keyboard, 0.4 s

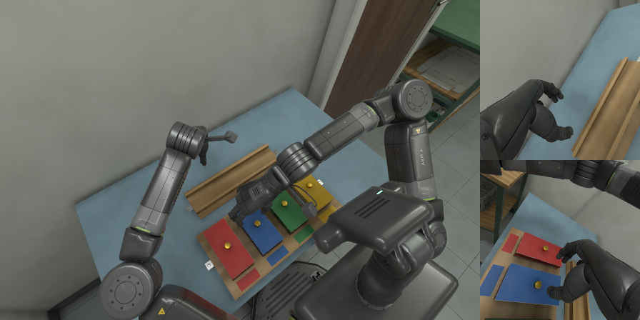R 27 633 224, -1 100 0, -93 -1 -36, 58, tips 15 11 124, 24 83 126, 6 83 126, -10 40 66, -21 39 59. L -122 609 423, 0 100 -1, 12 -1 -99, 59, tips 15 -10 125, 24 -84 126, 6 -84 125, -10 -40 66, -22 -39 59. Base. Camera 1586, -1 84 54, 100 1 0

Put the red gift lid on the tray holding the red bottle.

R> d58 r20 w50 e1 z2 L> x1
